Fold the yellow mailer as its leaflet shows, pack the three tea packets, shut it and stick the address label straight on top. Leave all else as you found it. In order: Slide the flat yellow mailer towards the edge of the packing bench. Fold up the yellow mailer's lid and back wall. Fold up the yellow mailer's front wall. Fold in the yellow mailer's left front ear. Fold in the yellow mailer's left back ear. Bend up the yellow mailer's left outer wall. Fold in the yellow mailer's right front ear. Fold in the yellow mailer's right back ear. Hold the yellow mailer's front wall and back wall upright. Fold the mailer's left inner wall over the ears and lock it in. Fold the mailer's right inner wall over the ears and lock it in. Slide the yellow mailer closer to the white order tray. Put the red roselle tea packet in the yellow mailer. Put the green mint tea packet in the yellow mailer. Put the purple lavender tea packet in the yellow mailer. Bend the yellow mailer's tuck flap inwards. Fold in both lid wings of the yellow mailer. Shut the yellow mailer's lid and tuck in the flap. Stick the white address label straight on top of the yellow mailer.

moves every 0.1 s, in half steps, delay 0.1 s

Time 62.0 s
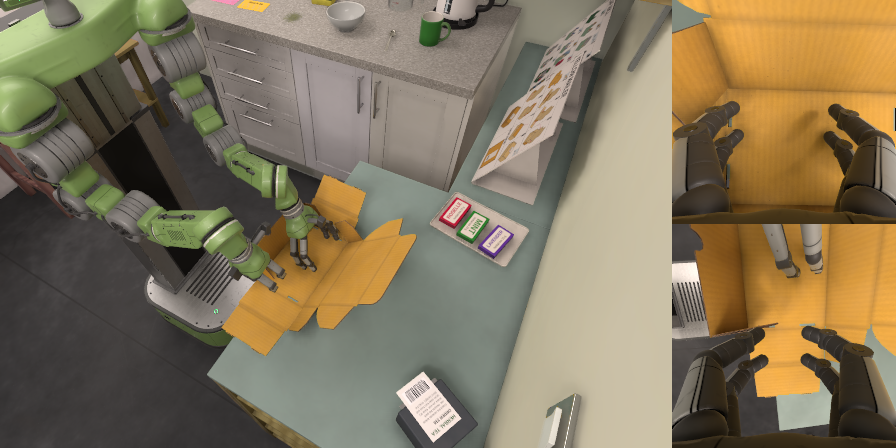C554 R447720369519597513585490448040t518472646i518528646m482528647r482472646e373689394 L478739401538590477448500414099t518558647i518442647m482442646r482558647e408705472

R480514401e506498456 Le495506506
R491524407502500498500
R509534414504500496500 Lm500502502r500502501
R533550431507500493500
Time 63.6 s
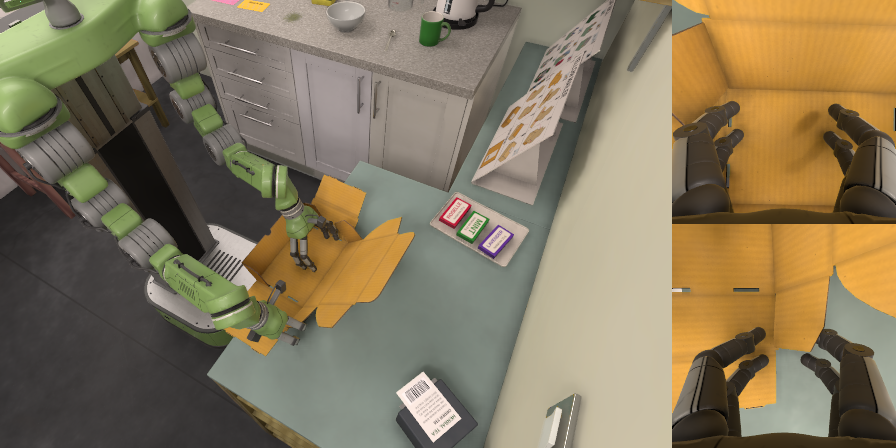C554 R459737346530593522583486447040t518472646i518528646m482528647r482472647e381695379 L478739401538590477448500414099t518558647i518442647m482442647r482558647e408705472

R487474547r500501499e483500526 Le498514504
R497478552498500504500i500499500e489496529
R504486555495500506500e495500530
R515492554493500505500i500499500e503500528 Lr500503500
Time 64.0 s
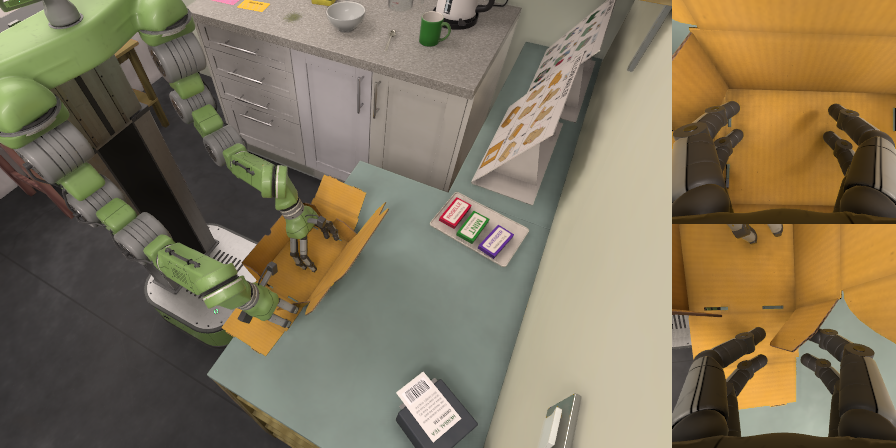C554 R455732355529593521583486447040t518472646i518529647m482528647r482471647e377696385 L478739401538590477448500414099t518558647i518442647m482442647r482558647e408705472

R523500553491500505500i500499500e507502525
R531508547489500505500e514504524
R536516542487500505500e520508522 Le497510506
R541524532487500505500i500499500
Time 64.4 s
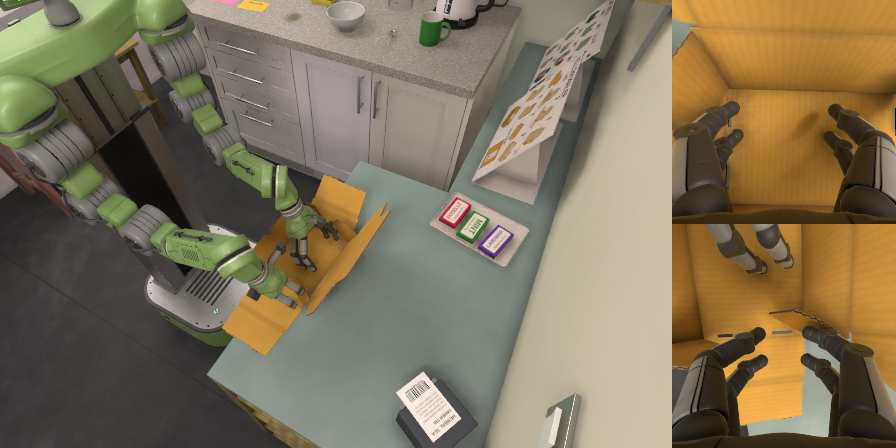C554 R459731366526595514584485447039t518472646i518528647m482528647r482472646e379696391 L478739401538590477448500414099t518558647i518442647m482442647r482558646e408705472

R540528522488502503500
R527520513492502501500
R510504503
R495470485i500501500
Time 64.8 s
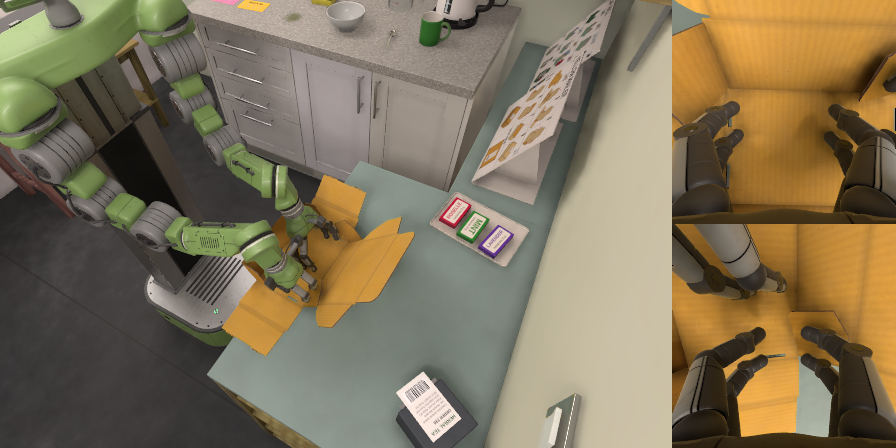C554 R466736371524597506583483448038t518472646i518527646m482528647r482472646e383698394 L478739401538590477448500414099t518558647i518442647m482442647r482558646e408705472

R483438472502498500500
R463428472506498503500 Lr500502501
R442436480512498501500i500502500
R437468467528498497500i500501500
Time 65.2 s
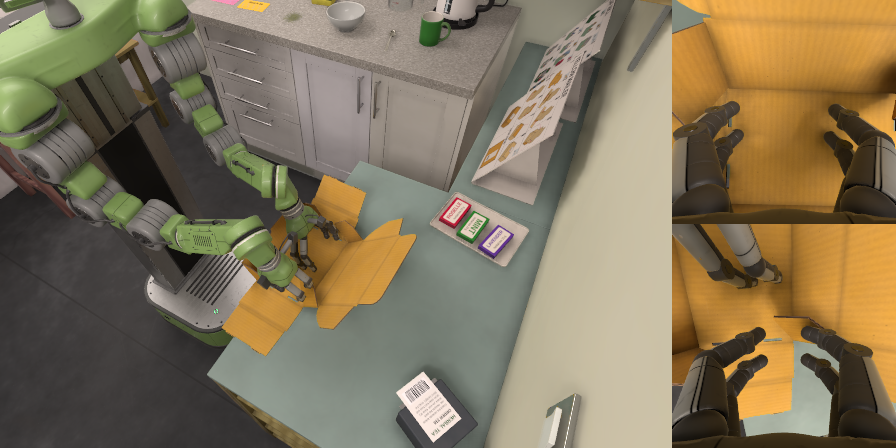C554 R462726367524597508584484448039t518472646i518527646m482528647r482472646e382693392 L478739401538590477448500414099t518558647i518442647m482442647r482558646e408705472

R443500446547496491500
R451520433560494486500
R455522433562494482500e482488424
R463530452561494476500e481502432
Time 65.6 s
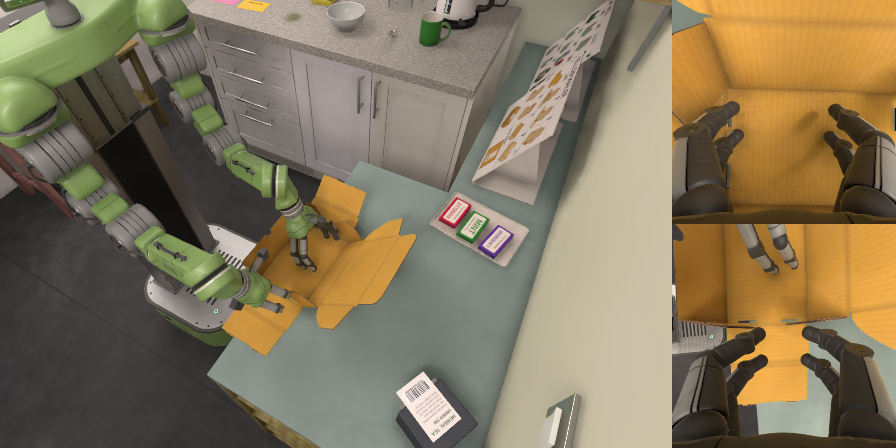C554 R450723358529589536585494447040t518472646i518528646m482528647r482472646e375688382 L478739401538590477448500414099t518558647i518442647m482442647r482558647e408705472

R473538473557496472500e482516444 Lm500502501
R481548492555500469500e484528456 Le498510504
R488550501551500469500 Lr500503500
R494534501534502479500
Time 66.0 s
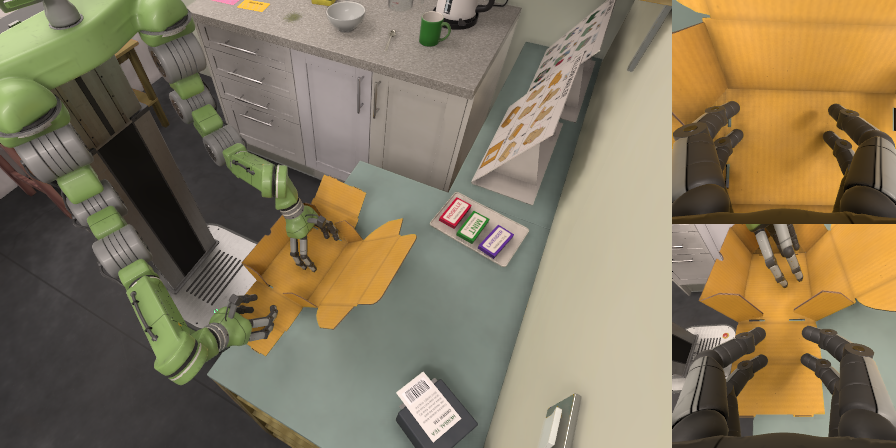C554 R444729352541559569586500449040t518472646i518528646m482528647r482472646e372690370 L478739401538590477448500414099t518558647i518442647m482442647r482558647e408705472

R498514500
R502502502 Lr500503500
Lm500503501
hold
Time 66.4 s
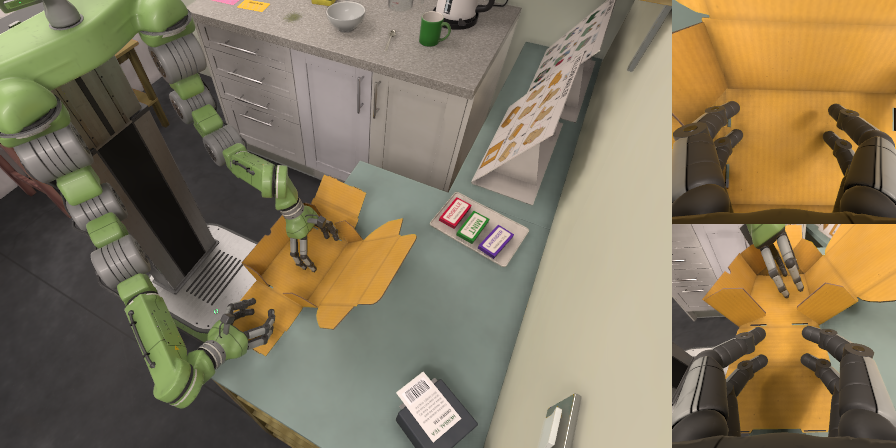C554 R443733352547544577585500448040t518472646i518528646m482528647r482472646e371693367 L478739401538590477448500414099t518558647i518442647m482441646r482558647e408705472

Lr500503500
R502502500
R506504501500498500500
hold
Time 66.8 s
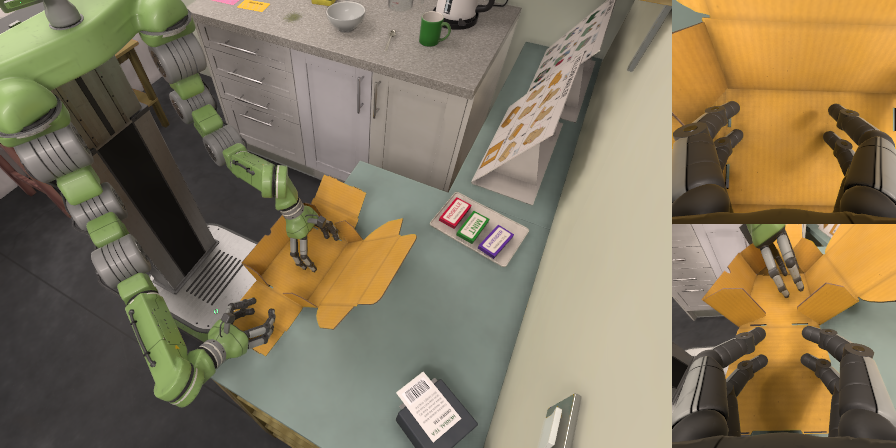C554 R443733353547544577585500448040t518472646i518528646m482528647r482472646e371693367 L478739401538590477448500414099t518558647i518442647m482442646r482558647e408705472

hold
hold
Rt500496501i500504501m500504501r500496501 Lm500503502
Rt500477502i500523502m500523502r500478502
Rt500450496i500550496m500550496r500451496
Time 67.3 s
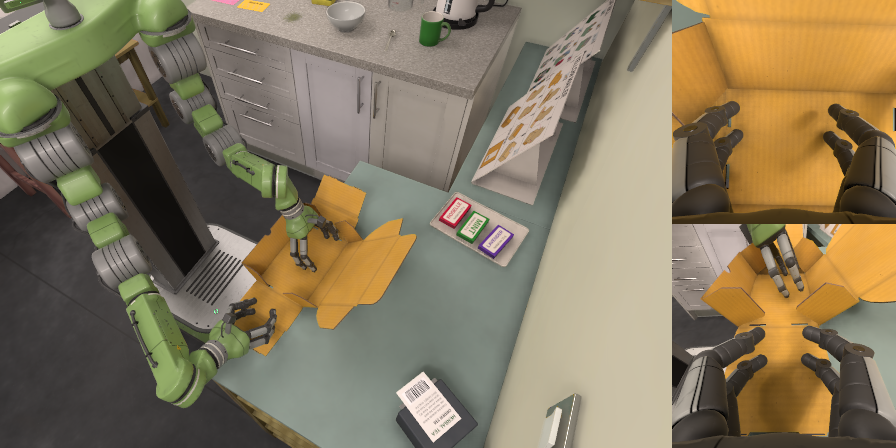C554 R444734353546544577586500449044t518470647i518530647m482530647r482470647e372693366 L478739401538590477448500414099t518558647i518442647m482442646r482558646e408705472

Rt500439484i500563485m500561486r500440487
Rt500451479i500553479m500553479r500447479
Ri500530483r500469483
Rt500489492
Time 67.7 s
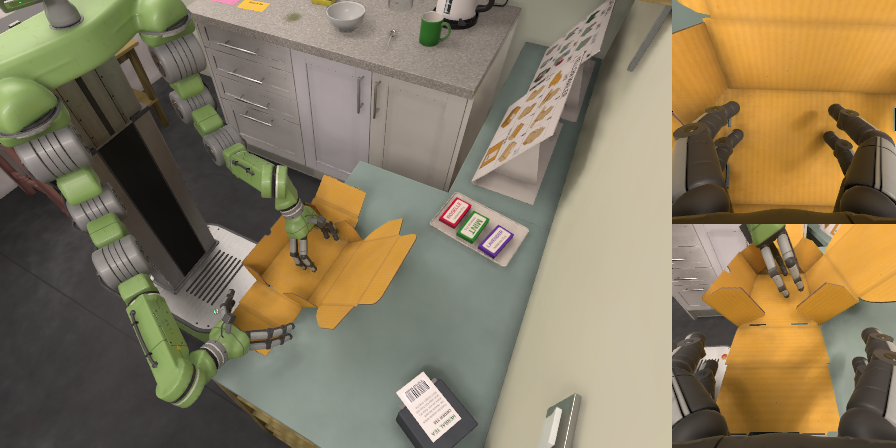C554 R444734353546544577586500449126t518409635i518595634m482594635r482406635e372693366 L478739401538590477448500414099t518558647i518442647m482442647r482558646e408705472

Rt500492494
Rt500493493
Lr500504500
R506502503
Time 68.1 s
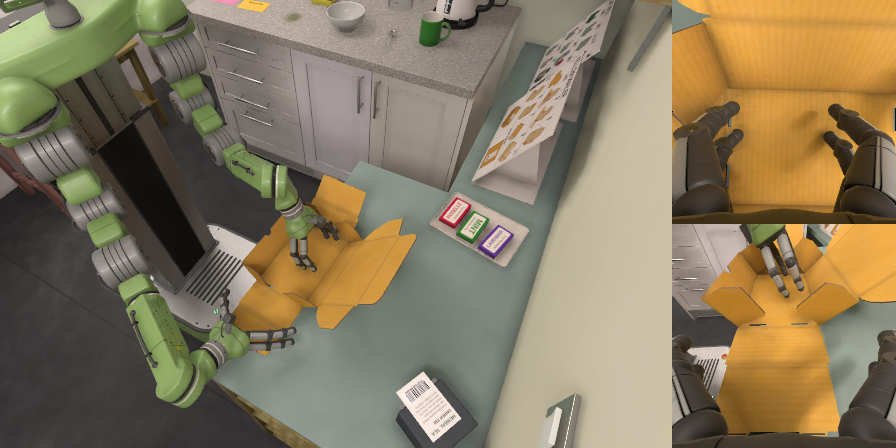C554 R444734353546544577586500449126t518400628i518601629m482602629r482400630e372693366 L478739401538590477448500414099t518558647i518442647m482442647r482558646e408705472

R531514515504496498500
R559526530508490497500 Lm500503501
R572530544509490495500
R569524549506492497500
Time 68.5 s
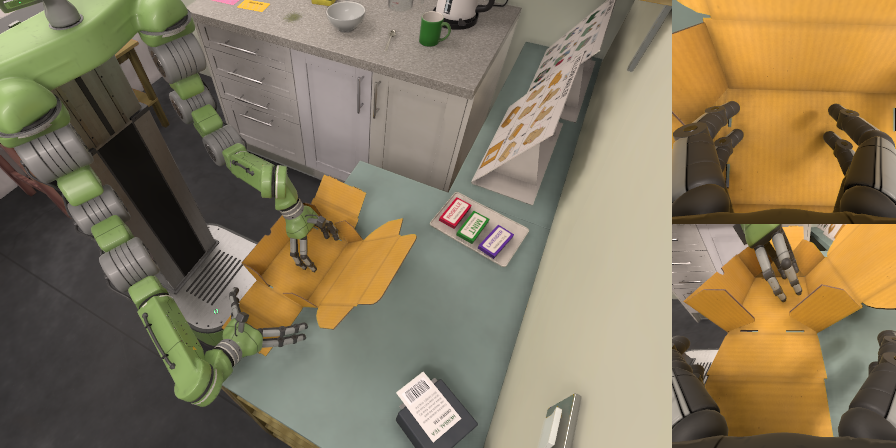C554 R451737357543540581588500453126t518399627i518601629m482602629r482400630e377693365 L478739401538590477448500414099t518558647i518442647m482442647r482558646e408705472

R553516550
R534506546500500498500
R496502544e476532540 Lm500503501
R459500542500500500500e453540547
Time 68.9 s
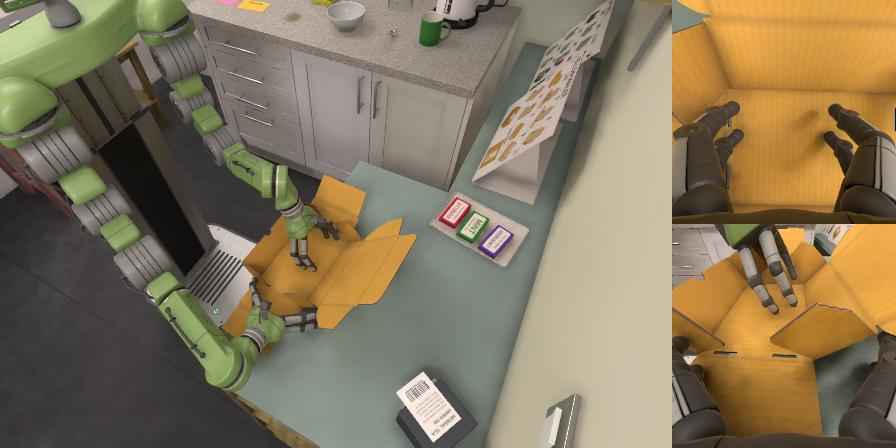C554 R460739367541538583589500455126t518399627i518601629m482602629r482400630e383695367 L478739401538590477448500414099t518558647i518442647m482442646r482558646e408705472

R440500538 Le498516504
R440502538i500501499
R464502533502506500500i500501499
R491502525502514500500
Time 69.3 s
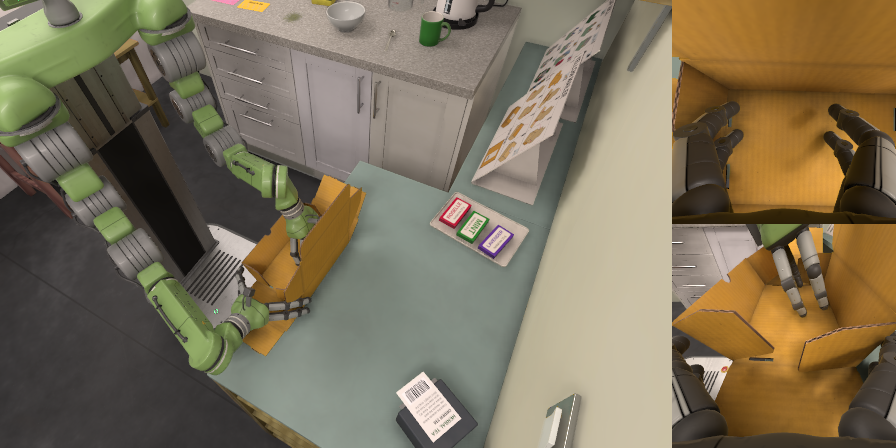C554 R449739374543538582589500454126t518399627i518603628m482602629r482400630e372702377 L478739401538590477448500414099t518558647i518442647m482442646r482558646e409706472

R504502517500512500500 Lr500503501
R503502508500504500500
Ri500498502 Lr500502501
Ri500497502
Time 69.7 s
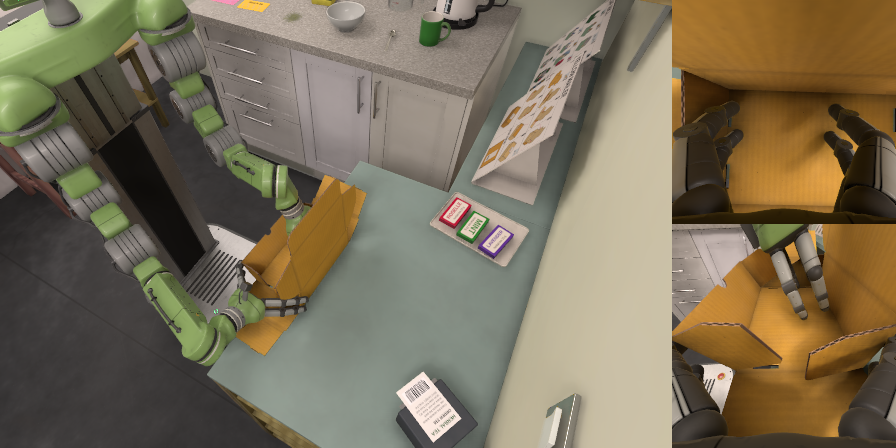C554 R449739376549537579585500447126t518399627i518605627m482602629r482400630e367705383 L478739401538590477448500415099t518558647i518442647m482442646r482559647e409706472

Rt500503502m500497501r500503501
R504504500t500508507i500497502m500491505r500509505
R508504499t500512510m500487508r500511507
R512504499t500503502i500491507m500496503r500505504 Lr500502500
R512504499
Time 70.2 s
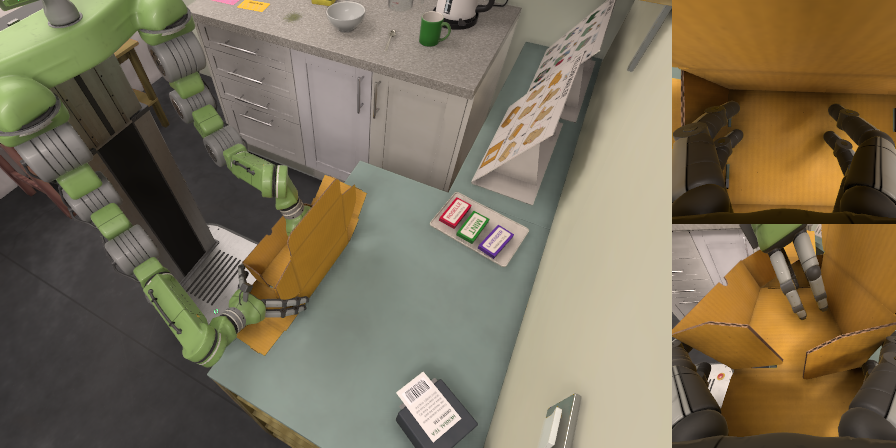C554 R450739376549537579585500448126t518405633i518602629m482596633r482408634e368705382 L478739401538590477448500415099t518558647i518442647m482442646r482558647e409706472

R514502497t500497497i500492506m500498503 Lm500504502
R515502495t500504503i500488507m500491505r500507503
R515502495t500506505i500491506
R513502495i500494503
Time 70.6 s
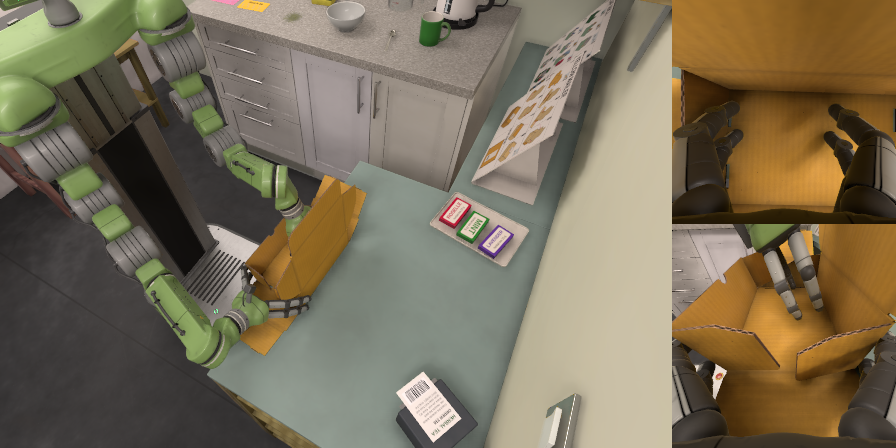C554 R452739375548537579585500448126t518404631i518596633m482593636r482411637e370704381 L478739401538590477448500414099t518558647i518442647m482442646r482559646e408706472

R510502497t500506504i500496502m500493503r500505502
Rt500506504i500495502m500494503r500508504
Rt500507504m500491504r500512506
Ri500495503m500490505r500515507
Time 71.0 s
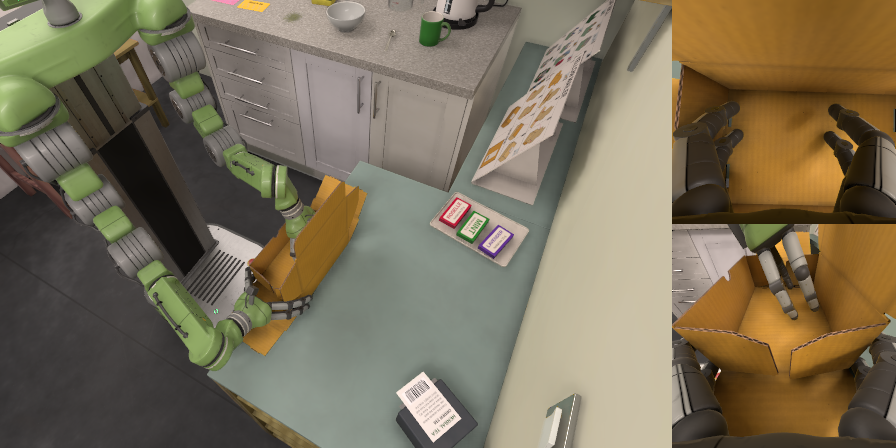C554 R453739374548537579586500448126t518409635i518590636m482585639r482414638e371704379 L478739401538590477448500414099t518558647i518442647m482442647r482558646e408706472

Rt500505503m500487506r500517508
Ri500495503m500486506r500519507
Rt500504502i500494503m500484506r500522508
Rt500503501i500496502m500486505r500518507 L500526502t500498500i500501500m500504501r500498501
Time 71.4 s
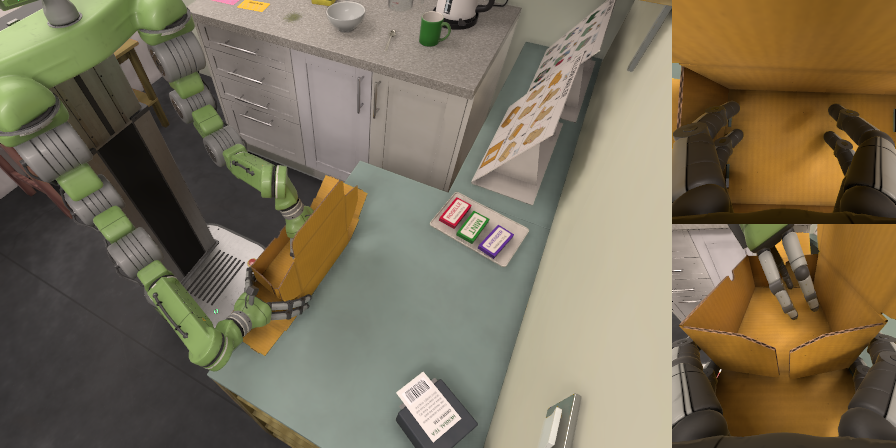C554 R453739374548537579586500448126t518413638i518588637m482584639r482416640e371704379 L478739401538590477448500414099t518558647i518442647m482442647r482558646e408706472

Rt500501500i500499500m500495502r500506503 L500502502t500493499i500507499m500508500r500492500
Rt500498499i500502499m500501500r500499500 L500470504t500489500i500511500m500512500r500488500
L505434507496500500500t500490500i500511500r500488500
Ri500502499 L507410511494500497500i500512500m500511500r500488500
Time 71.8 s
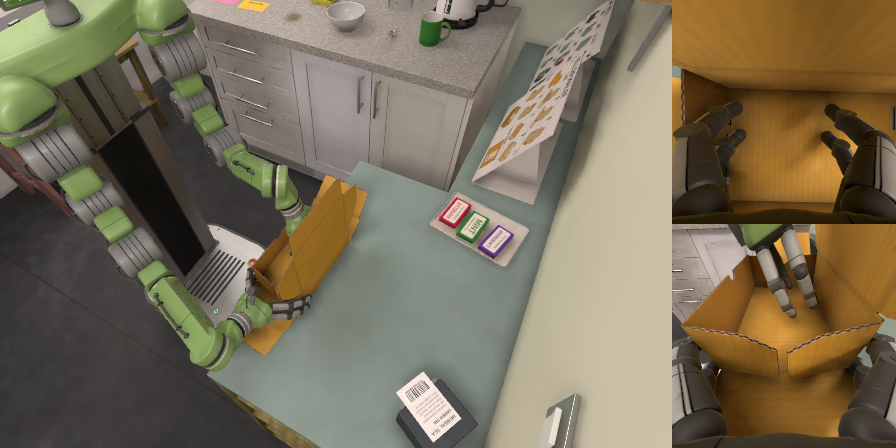C554 R454739374548537579586500448126t518413637i518587637m482584639r482414639e371704379 L478738401537590478448500414087t518551647i518448647m482448647r482552647e409705472

L507408515494500497500t500496500i500512500m500512500r500488500
Rm500499500 L510412519492500499500t500497500i500505500m500510500r500495500
Ri500499501r500502501 L527436549486502515500t500494500i500505500m500505500r500495500
L547460587479504530500t500493500i500503500m500503500r500497500
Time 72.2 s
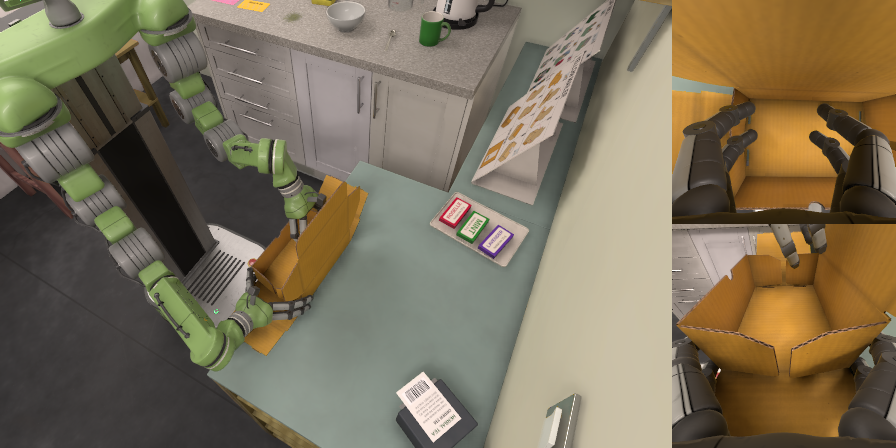C554 R454739374548538579586500448126t518412636i518590636m482586639r482414639e371704379 L480719403538588473448497415067t518544647i518461647m482461647r482539647e411698472

Rt500502501m500498501r500503501 L559476611476504540500t500498499i500508499m500507499r500492499
Ri500498501 L559480615474506540500t500487498i500524495m500523495r500476495
L559486613474506540500t500499500i500502500m500501500r500499500e565466549
Ri500497502 L557498610472508541500t500499500i500494501m500494501r500506501
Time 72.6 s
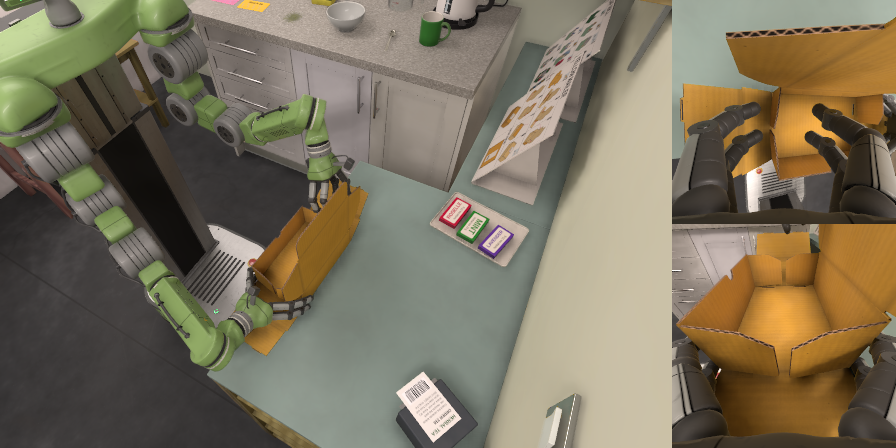C554 R454740374548538579586500448126t518412637i518590636m482586638r482414639e371704379 L490712423515589458450470419051t518537646i518470646m482470646r482530645e420691481

Rr500503501 L557512610470508539500
Rt500502501m500497502 L557528608466510537500
L555536606466510537500
Ri500497502e502498498 L552540600466510535500e601476557
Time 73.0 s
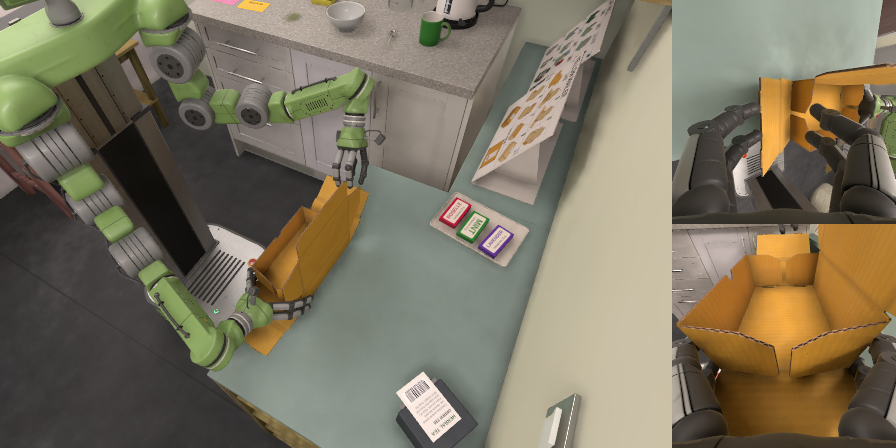C554 R454740374548537579586500448126t518412637i518590636m482586638r482415639e371703379 L502714445488578439458440432055t518536646i518465647m482465647r482535646e435684492

Rr500503502e502496498 L530548557477506524500m500499500e571504535
Ri500496502m500496502e502496498 L507558511493504509500e529528507
Rt500502502 L492562483502502502500
L486558478
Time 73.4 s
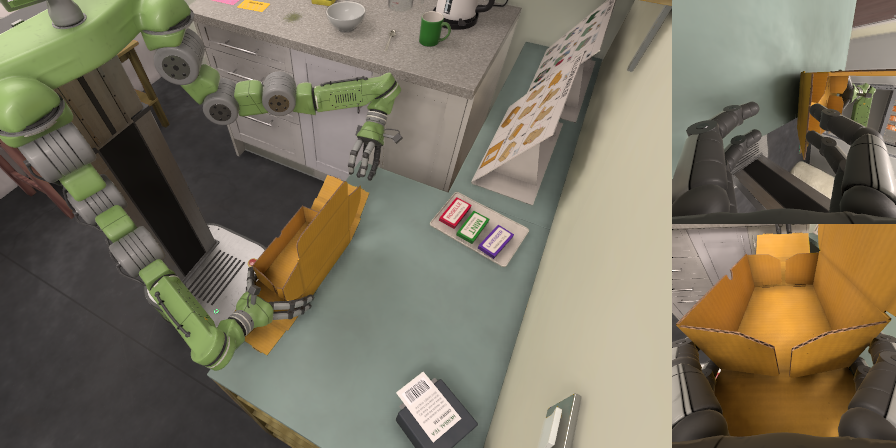C554 R454740374548538579586500448126t518413637i518590636m482585639r482415639e371703379 L509724458471563428467423446056t518536646i518464647m482464647r482536646e449682500

L481524472
L474484459
Rm500496502 L467454448
L460448442
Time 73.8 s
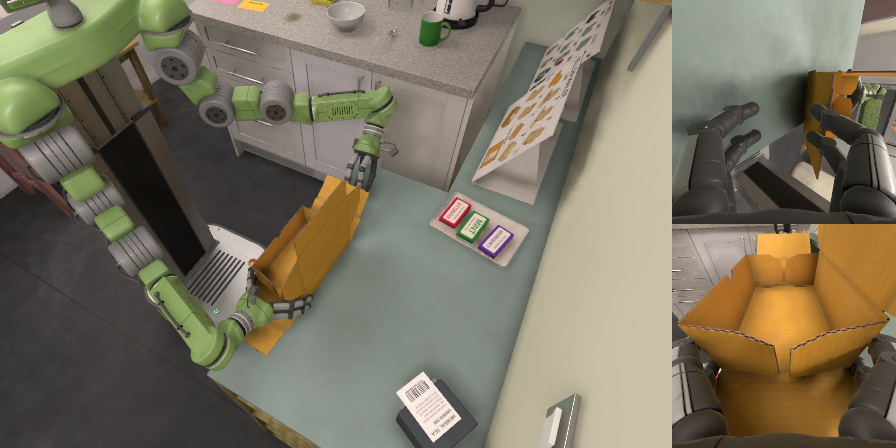C554 R454740374548538579586500448126t519412637i518589636m482585639r482415639e371703379 L505730452471564429467423445056t518536646i518464647m482464647r482536646e446687497

Rt500502501 L456452435
Rm500495502 L455460431
Rr500503502 L455470429
L453480427498500500500
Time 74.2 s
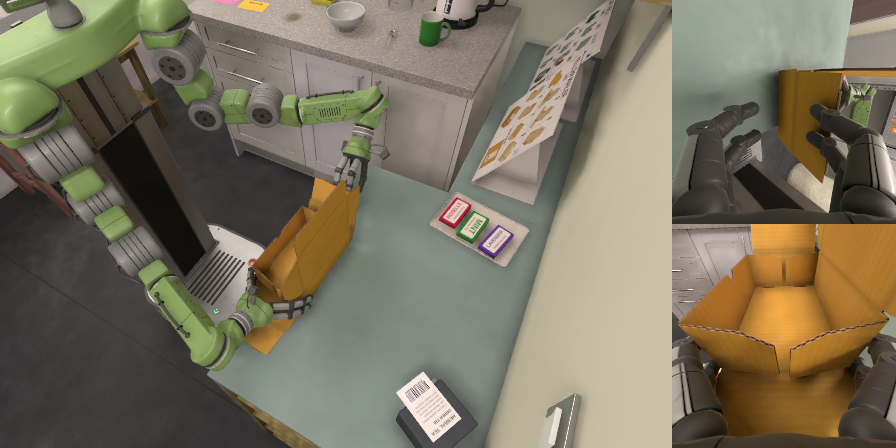C554 R454740374548537579586500448126t519412637i518589636m482585639r482415639e371703379 L497720439471564429467424445056t518536646i518464647m482464647r482536646e438686492

Rr500504502 L455494429496494496500
L459504433493486491500
L468514444491480487500r500501501
Rt499502500 L477520453492480483500
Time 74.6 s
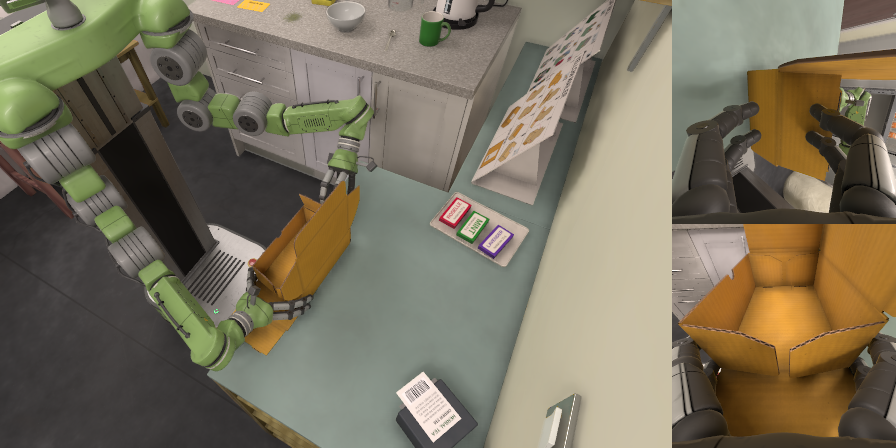C554 R454740374548538579586500448126t519413637i518588637m482585639r482415639e371703379 L489718424477564426467424445056t518536646i518464647m482464647r482534646e429690488

L486522462505478470500
Ri500498502 L493522471520478460500r500503501
Rm500495503 L498522478524480458500
Rm500494503 L502526482520482464500m500502500
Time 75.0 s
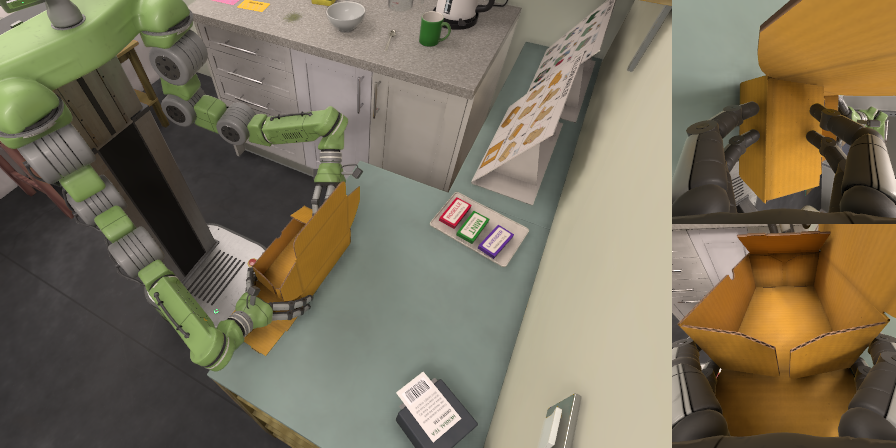C554 R454740374548538579585500448126t518414637i518589636m482585638r482415639e371703379 L486723416501569427461433437056t518536646i518464647m482462646r482537647e415698487

Ri500497502 L505534488507486473500m500503500
Rt501500501 L507538495494488483500
L506530501493492491500m500504500r500498499
L502516500m500505500r500497499
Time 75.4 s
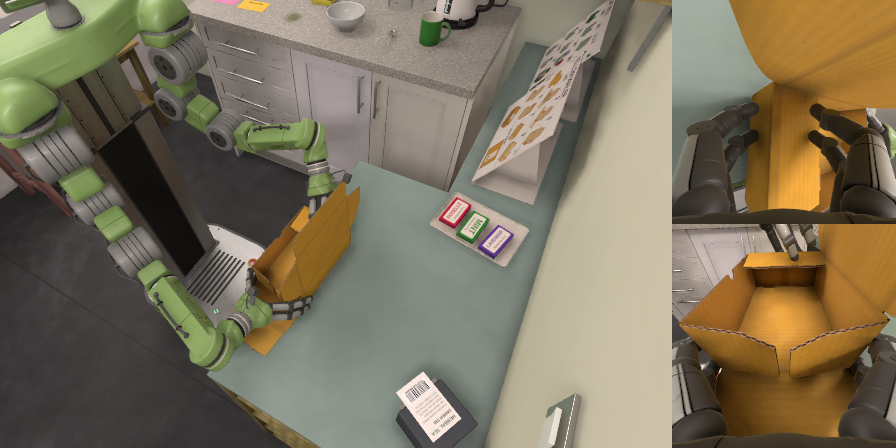C554 R454740374548537579585500448126t518413637i518590636m482585639r482415639e371703379 L488728413522571433456446428056t518536646i518464647m482462646r482539647e407704488

Rt500501500i500496502 L500506500
Lr500496500
L500504500500500500500t500498501i500502500m500502501r500499500
Rm500494503 L498506498509498491500t500495500i500505500m500500501
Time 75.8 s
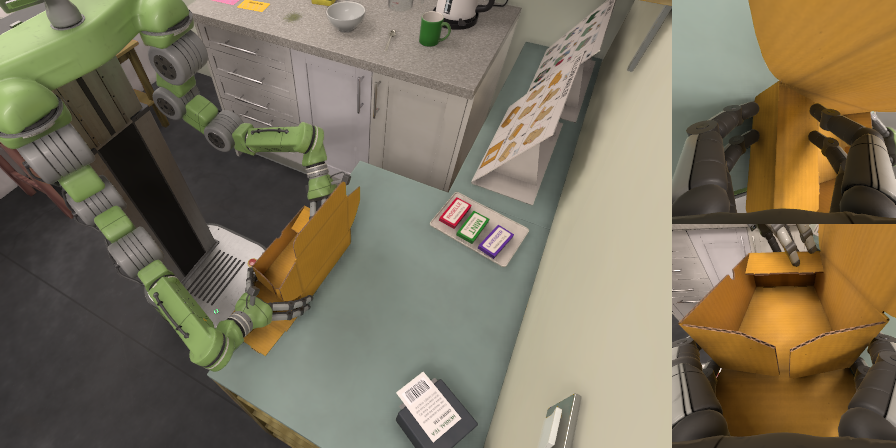C554 R454740374548537579585500448126t519413637i518589637m482585639r482415639e371703379 L488730413525570433456446428056t518536646i518464647m482463646r482539647e406705489

L498508496520496480500t500495500r500499500
Ri500497501m500493503 L498514496527496477500t500495500i500505500r500499500
Rt500500501 L500520496527496475500t500495500i500505500r500500501
L500524498525496474500t500495500i500505500r500499500
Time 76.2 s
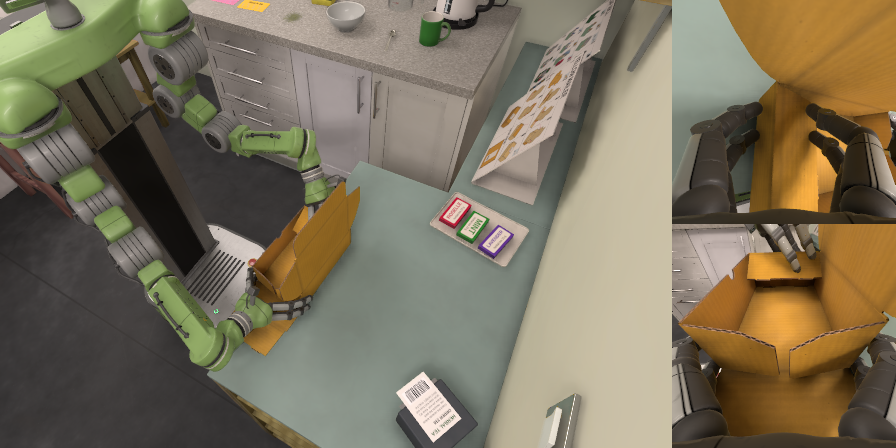C554 R454740374548537579585500448126t518413637i518588637m482585639r482415639e371703379 L488731413534574441452460422046t518531646i518469647m482462647r482539646e404706488

Ri500498501 L500522500523498474500t500495500i500505500r500499500
Rt500501500i500499501 L502520500523498474500t500495500i500505500r500500499
Rm500494504 L502518500521498476500t500495500i500505500m500500499
L502514502520498478500t500501500i500505500
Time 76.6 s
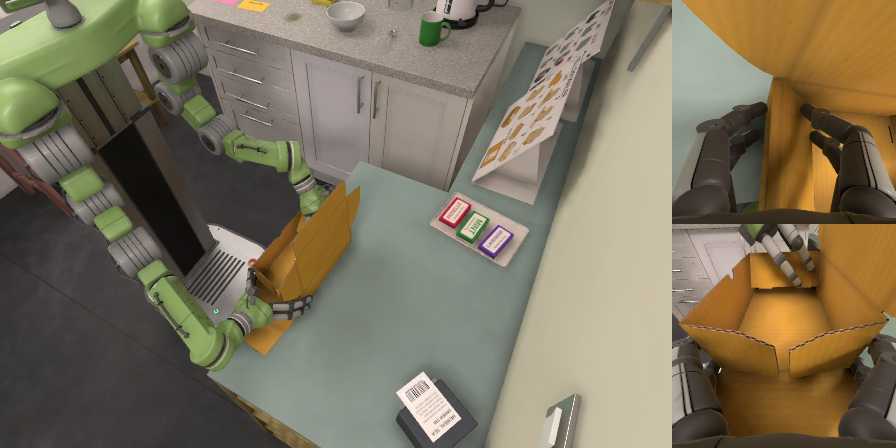C554 R454740374548537579585500448126t518412637i518588636m482585639r482415639e371703379 L489736412549575455448483416034t518525646i518474647m482463647r482540646e401708487

L502512504520498482500t500495499i500508498m500509499r500490500
L504508504513500489500t500481493i500527489m500530492r500469494
Ri500499501m500493503 L503504506509500495500t500468485i500542476m500547481r500452483
L501502506t500469482i500546470m500543477r500455479
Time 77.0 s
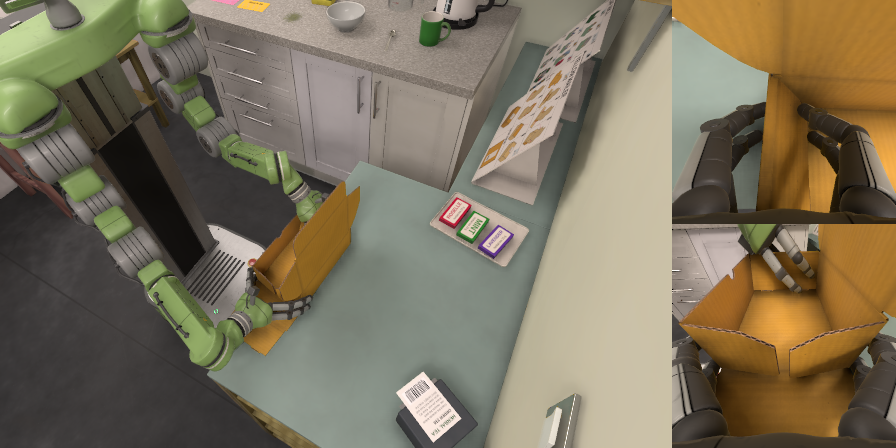C554 R454740374548538579585500448126t518413637i518589636m482585639r482415639e371703379 L490737413558573464448500415024t518519645i518479646m482472645r482532646e399710487

L500500504504500498500t500476486m500531483r500471486
L500498504t500480488i500538474m500526486r500481491
L500496504502500498500t500475487i500540474m500527485r500476487
Rt500502502 Lm500527486r500475486
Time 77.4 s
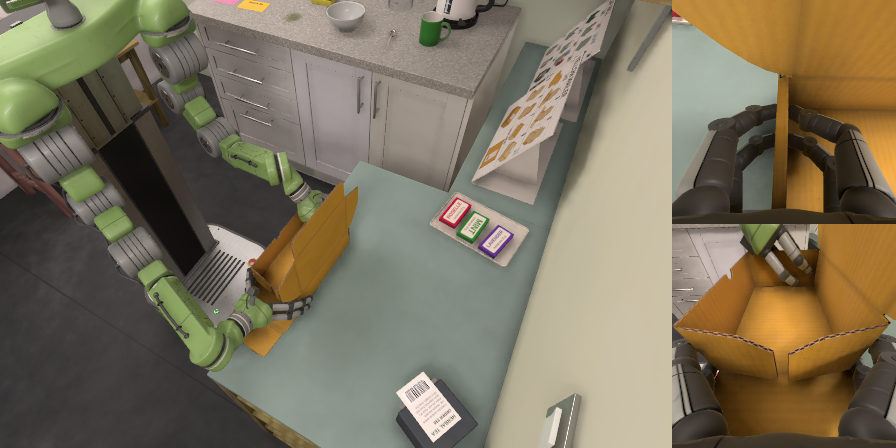C554 R454740374548538579586500448126t518412636i518590636m482584639r482413638e371703379 L491738414560573467448504415003t519508641i518490642m482490640r482509639e399710487

Ri500498502r500507504
Lt500479490i500535478m500521489r500480489
Ri500497502 Lt500483491i500532481m500517491r500484491
Rt500503501m500494502 Lt500479489i500536477m500522488r500480488
Ri500496502r500507503 Lt499476486i500539473m500526484r500475484
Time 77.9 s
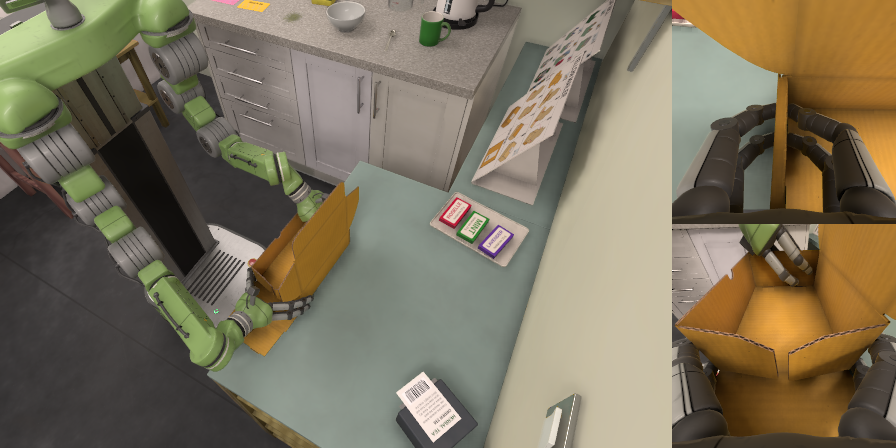C554 R454740374548538579586500448126t518412637i518590636m482584639r482414639e371703379 L491738414560573467448504415003t519508643i518489644m482489642r482509640e399710487

Rr500508503 Lt499475484i500541470m500528482r500473482
Rr500508504 Lt500477486i500539473m500526484r500475484
Rm500495503 Lt500483491i500531482m500518491r500483490
Ri500496502r500508504 L500498502498500502500t500487494i500526486m500512494r500488493
L500500502496500504500t500490496i500522489m500508496r500491495
L498506502t500496499i500513495m500499500r500500499
Rr500508504 L498512502t500498500i500509497m500496502r500503501
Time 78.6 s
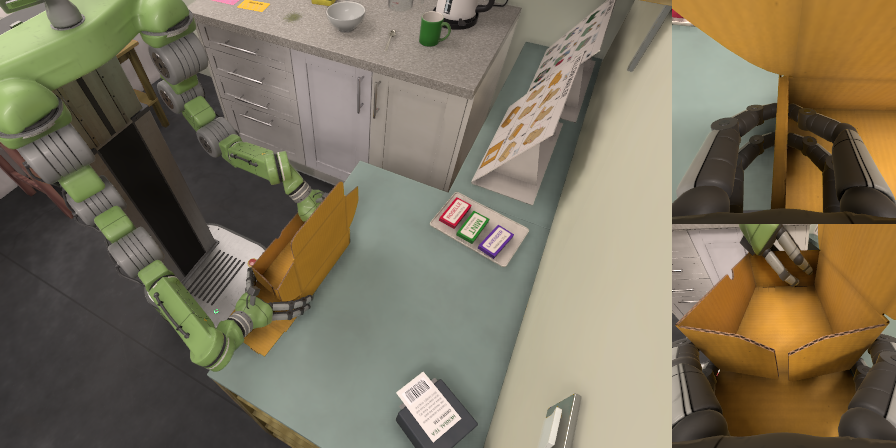C554 R454740374548537579586500448126t519413637i518589637m482585639r482414639e371703379 L491738414560573466448502414003t519509644i518489644m482489642r482509640e399710487

L498518502t500499500i500508497m500496502r500503501
Rr500508504 L500524502t500498499i500509497m500498501r500502500
Lt500496498i501511496m500503499r500504502
Rr500508504 L498518502t500492498i501514495m500507498r500500501
